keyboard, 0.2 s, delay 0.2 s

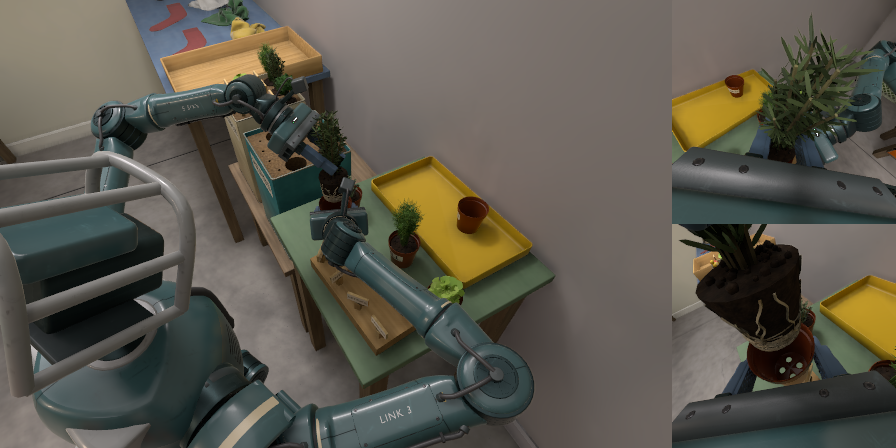R -30 616 579, -9 51 86, 100 1 9, 66. L -26 481 581, 77 54 -35, -41 0 -91, 28. Base. Camera 770, -4 75 66, 100 5 0

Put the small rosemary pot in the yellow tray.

R> r12 x5 L> a6 r2 w44 q3 x3
